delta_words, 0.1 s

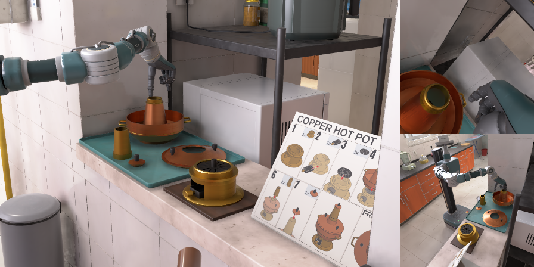R -141 419 1789, 1 100 0, 56 0 83, 61, tips 14 -5 124, 15 98 126, 6 44 74, -10 40 66, -22 39 60. Base. Camera 629, 0 31 95, 100 0 0

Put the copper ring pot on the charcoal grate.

R left 19 up 2 away 46 ccw 6 close 1t500500500i500499500m500500500l500500500 B500500500
